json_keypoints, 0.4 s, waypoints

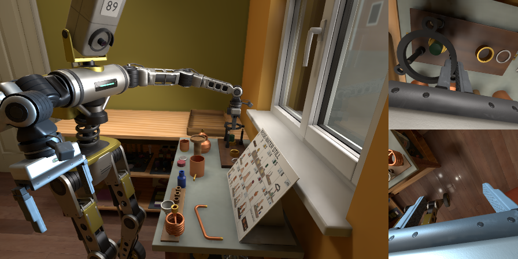R 324 -400 263, 20 0 -98, 0 -100 0, 110. L 516 526 148, 0 -1 -100, 27 -96 1, 11. Base. Camera 695 -657 579, -31 88 -36, 94 34 2
{"right": {"points": [299.9, -400.1, 380.2, 323.3, -335.0, 262.6, 323.8, -465.0, 262.5]}, "left": {"points": [515.5, 526.9, 268.0, 519.8, 511.5, 148.1, 511.6, 541.1, 147.9]}, "base": [0.0, 0.0, 0.000]}

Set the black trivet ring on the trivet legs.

{"right": {"points": [299.6, -400.2, 379.6, 323.0, -335.1, 262.0, 323.5, -465.1, 261.9]}, "left": {"points": [515.2, 526.5, 260.0, 518.4, 516.7, 140.0, 513.0, 536.0, 140.0]}}
